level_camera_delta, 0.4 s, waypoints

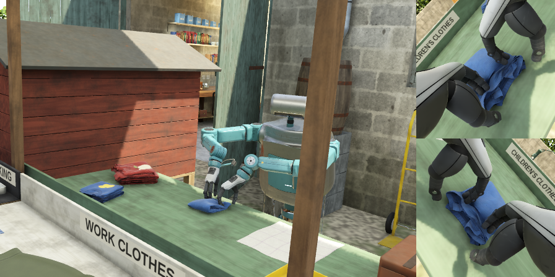R 65 692 1954, 7 100 0, -43 4 -90, 48, tips 15 17 124, 21 79 125, 4 80 125. L 137 693 1879, 1 100 7, 91 -4 42, 47, tips 15 -17 124, 21 -79 125, 4 -79 125. Base. Camera 718, 1 20 98, 100 -6 0

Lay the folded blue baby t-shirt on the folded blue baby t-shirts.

R523500524500500500506t500497500i501502500m500502500 L523500522500500500506t500503500i500497500m501497500
